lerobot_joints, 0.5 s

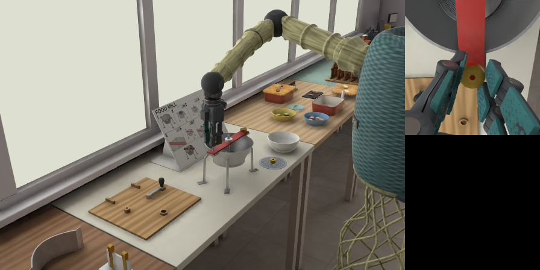R joints 110 50 58 114 -85 -71 -160, 673 -231 222, 0 0 -100, -64 77 0, 25. Torso joints 813. Base. Camera 590 1313 916, 7 -91 -40, -100 -7 -2
{"j1.pos": 109.6, "j2.pos": 50.3, "j3.pos": 58.5, "j4.pos": 114.3, "j5.pos": -85.1, "j6.pos": -70.6, "j7.pos": -160.3, "grip.pos": 22, "t1.pos": 812.8, "forward.pos": 0.0, "left.pos": 0.0, "turn_left.pos": 0.0}

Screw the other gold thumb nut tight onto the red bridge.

{"j1.pos": 108.8, "j2.pos": 49.9, "j3.pos": 57.8, "j4.pos": 114.0, "j5.pos": -86.0, "j6.pos": -69.2, "j7.pos": -160.0, "grip.pos": 13, "t1.pos": 812.8, "forward.pos": 0.2, "left.pos": 0.0, "turn_left.pos": 0.0}
